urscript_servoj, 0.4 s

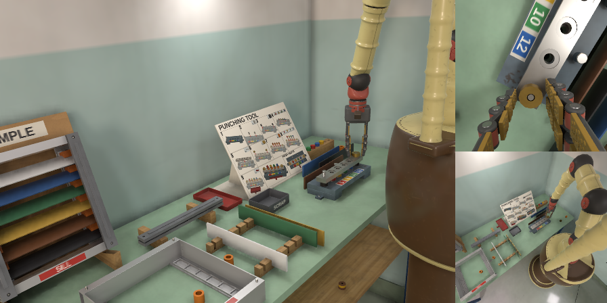R joints 12 27 45 89 1 19 27, 525 -102 920, 0 1 -100, 64 77 0, 40. Torso joints 416. Base. Camera -640 997 1483, 86 -40 -33, -44 -89 -7
servoj([0.2090, 0.4727, 0.7795, 1.5580, 0.0162, 0.3324, 0.4651])
rq_move(177)
set_torso([0.416])
set_base([0.000, 0.000, 0.0000])

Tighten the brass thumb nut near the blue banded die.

servoj([0.2081, 0.4727, 0.7816, 1.5530, 0.0007, 0.3378, -0.4171])
